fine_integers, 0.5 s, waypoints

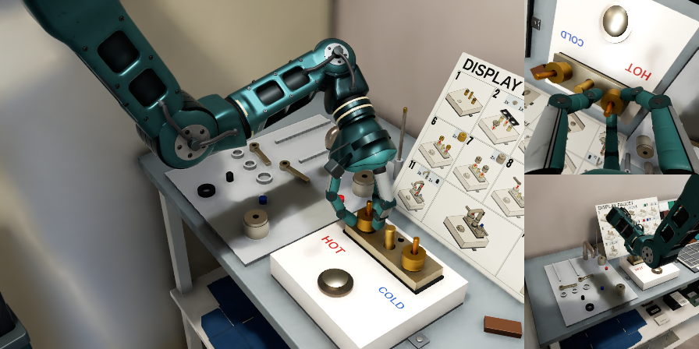R 445 -179 92, -6 -23 -97, 26 94 -24, 34, tips 0 -25 152, 22 13 153, -23 13 152. Base. Camera -131 -602 693, 52 61 -59, 74 -67 -4
44475,-17919,9179,-4105,-30584,3681,3436,0,-2488,15239,2166,1251,15324,-2299,1328,15206,0,0,0

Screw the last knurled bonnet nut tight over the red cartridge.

44298,-18049,9045,11876,-29851,3528,1739,0,-2124,15250,1712,919,15248,-2009,1191,15213,-8,0,-4
